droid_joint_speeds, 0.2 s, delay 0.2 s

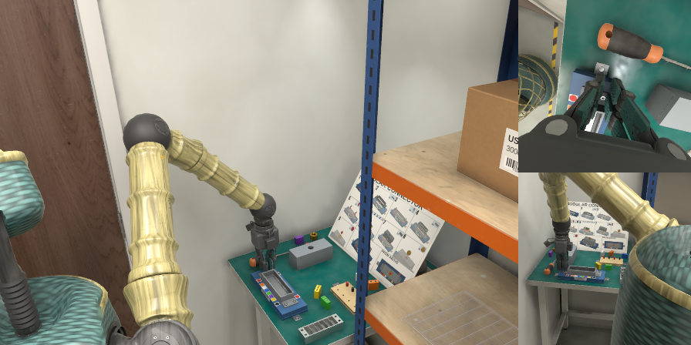R joints 129 -7 -37 106 50 -42 98, 682 -476 47, 1 -1 -100, 34 -94 2, 13. Torso joints 563. Camera -611 -378 1009, 90 -6 -43, -10 -99 -6

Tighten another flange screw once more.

[-0.06, -0.03, 0.00, -0.13, -0.02, -0.07, 0.11, 0.90, 0.000]
